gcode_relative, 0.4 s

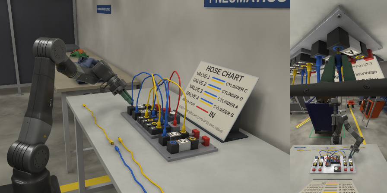R 574 215 86, 53 -47 -71, 64 76 -2, 14. Base. Camera 69 -1106 551, 39 87 -30, 92 -40 2

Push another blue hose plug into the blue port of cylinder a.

G91 G1 X-0.4 Y-0.6 Z-5.1 A-0.2 B-0.1 C0.0 S0.0
